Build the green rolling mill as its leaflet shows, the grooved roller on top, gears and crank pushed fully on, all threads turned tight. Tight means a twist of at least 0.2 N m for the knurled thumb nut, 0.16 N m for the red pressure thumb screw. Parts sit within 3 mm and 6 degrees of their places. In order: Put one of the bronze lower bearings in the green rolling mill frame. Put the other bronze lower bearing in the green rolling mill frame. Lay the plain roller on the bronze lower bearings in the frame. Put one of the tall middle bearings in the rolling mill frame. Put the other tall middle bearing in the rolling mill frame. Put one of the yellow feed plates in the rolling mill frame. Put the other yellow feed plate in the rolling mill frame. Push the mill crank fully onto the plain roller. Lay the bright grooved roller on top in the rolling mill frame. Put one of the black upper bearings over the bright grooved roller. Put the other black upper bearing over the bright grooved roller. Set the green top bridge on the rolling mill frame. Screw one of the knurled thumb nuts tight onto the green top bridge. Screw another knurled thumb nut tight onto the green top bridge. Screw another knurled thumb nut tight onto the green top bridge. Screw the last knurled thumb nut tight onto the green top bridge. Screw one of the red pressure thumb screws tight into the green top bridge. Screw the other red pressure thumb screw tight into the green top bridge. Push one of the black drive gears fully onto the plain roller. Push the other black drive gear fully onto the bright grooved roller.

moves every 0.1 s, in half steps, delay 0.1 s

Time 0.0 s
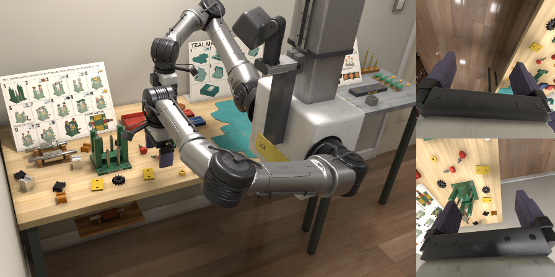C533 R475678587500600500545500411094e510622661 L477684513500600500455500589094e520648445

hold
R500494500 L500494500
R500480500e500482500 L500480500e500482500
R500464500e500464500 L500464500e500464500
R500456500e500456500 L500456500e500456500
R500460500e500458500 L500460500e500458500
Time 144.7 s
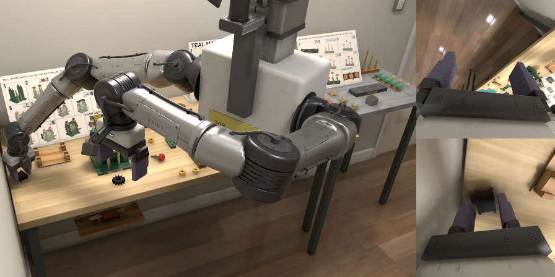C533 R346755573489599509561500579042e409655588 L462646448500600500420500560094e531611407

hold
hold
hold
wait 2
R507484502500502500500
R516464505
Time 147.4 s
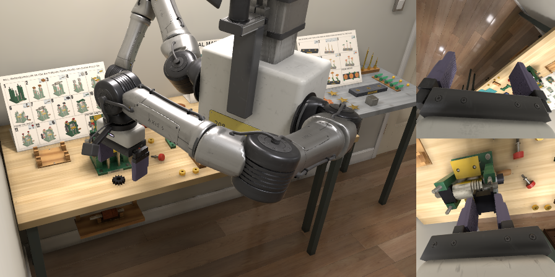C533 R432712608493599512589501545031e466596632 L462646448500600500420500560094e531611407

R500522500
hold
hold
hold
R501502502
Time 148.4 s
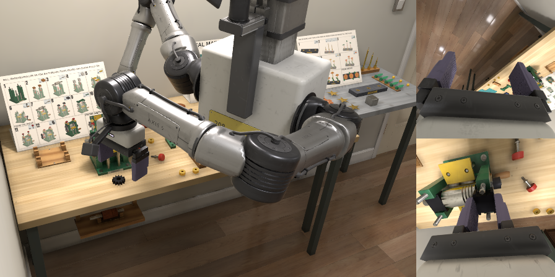C533 R434719609494599511589500545031e464602634 L462646448500600500420500560094e531611407

R500510500
R500510500
R500510500
R500510500
R500508500
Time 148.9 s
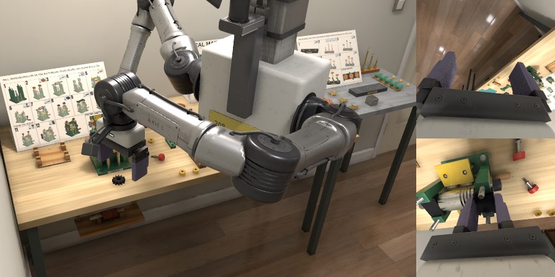C533 R434722609494599511589500545031e463605635 L462646448500600500420500560094e531611407

hold
hold
R500498500500500500510
R500500500500500500507
hold
hold
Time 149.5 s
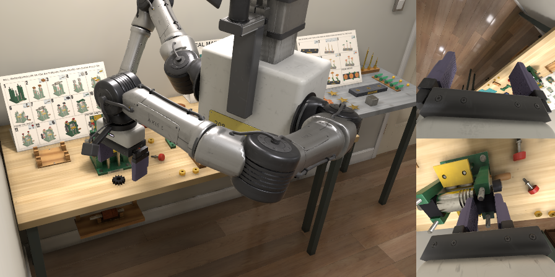C533 R434723609494599511589500545035e463606635 L462646448500600500420500560094e531611407

hold
R500486500500498500500
R499466498499496498500
R502442499494486495500
R503420500486476491500
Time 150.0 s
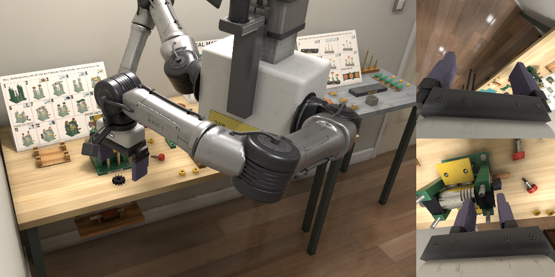C533 R434719609494599511589500546038e463602634 L462646448500600500420500560094e531611407

R502420499486474491500
R498440497488480494500e480420443
R499466496492488496500e488454464
R500486500e495482486
R500498500500498500500e499498498
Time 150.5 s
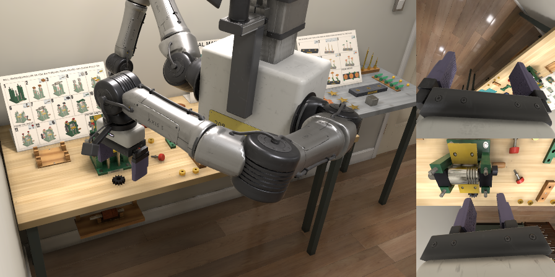C533 R434702608500600500579500561038e461580621 L462646448500600500420500560094e531611407

hold
hold
B497502498
B490506493
B479510485
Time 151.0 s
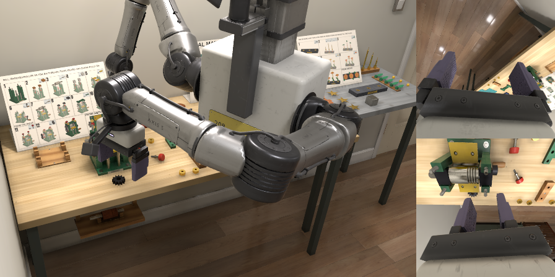C533 R434702609500600500578500562038e461580621 L462646448500600500420500560094e532611407

B468515478
B459520472
B451522467
B445523463
B441523461
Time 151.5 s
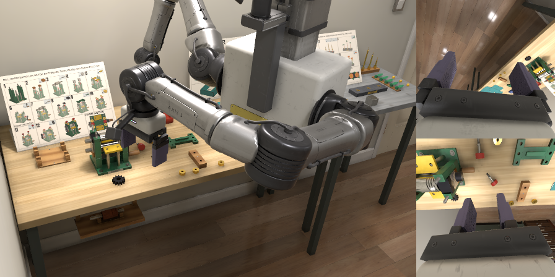C533 R460702627500600500584500555038e488580637 L474646465500600500426500567094e539611417

B438522460
B438521460
B441518462
R500500497 B446514465
B452510469
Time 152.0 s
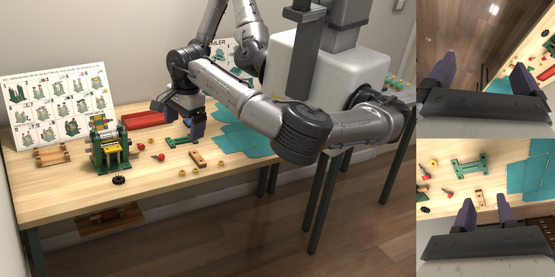C533 R507702657500600500591500542038e536580662 L496646494500600500436500577094e554611438

B461507475
B471506482
B483503489
B494501496
hold
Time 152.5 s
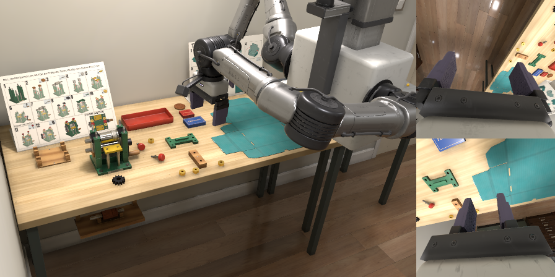C533 R535702673500600500594500534038e563579676 L510647512500600500443500582094e562611450

hold
hold
hold
hold
hold
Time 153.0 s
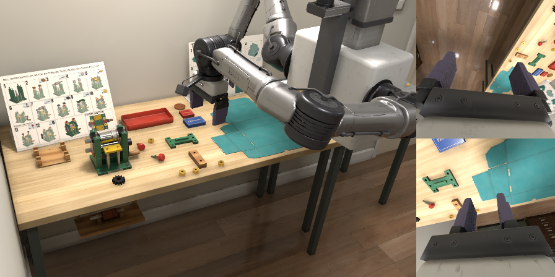C533 R534702672500600500594500534038e563579676 L509646512500600500443500582094e562611450

R497502500500498500500
R487512492500486500500
R472524486500472500500
R455540476500452500500
R441556466500436500514
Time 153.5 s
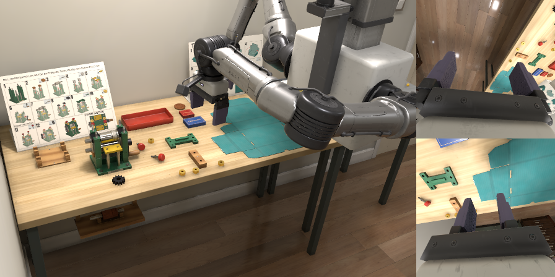C533 R531705671500600500590500544038e560582677 L510646512500600500443500582094e562611450

R430564462500426500500
R426566463500424500500
R425566461500422500500
R426566460500422500500
R426566460500422500500
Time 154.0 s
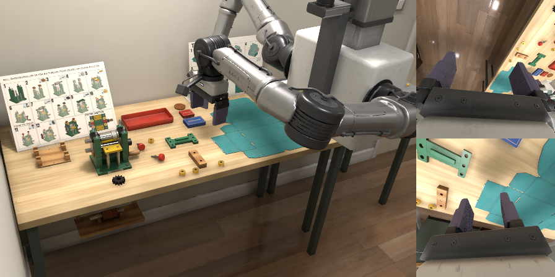C533 R513722661500600500543500591052e539600681 L510646512500600500443500582094e562611450

R427566461500422500500
R430562462500426500500
R437556464501434502500
R451544474501450502500
R468528484500466500500
